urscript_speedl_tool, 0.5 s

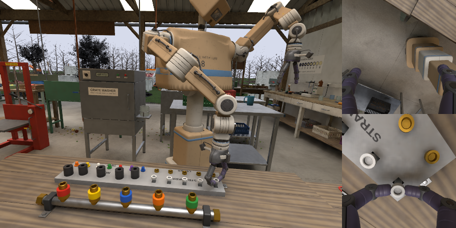R 188 401 583, 0 100 0, 76 0 65, 16, tips 0 -18 129, 0 14 130. L 604 15 904, 0 100 0, -90 0 -44, 126, tips 0 75 146, 0 -74 147. Base. Camera 1275, 1 23 97, 100 -4 0

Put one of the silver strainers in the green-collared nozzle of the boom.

speedl(in_tool([-0.015, -0.076, -0.085, 0.00, 0.00, 0.00]), a=5) # right
rq_move(253) # right
set_thumb([0.000, 0.000, 0.000]) # right
set_index([0.000, -0.003, -0.001]) # right
speedl(in_tool([0.000, 0.000, 0.000, 0.00, 0.00, 0.00]), a=5) # left
rq_move(0) # left
set_thumb([0.000, 0.000, 0.000]) # left
set_index([0.000, 0.000, 0.000]) # left
set_base([0.000, 0.000, 0.000])
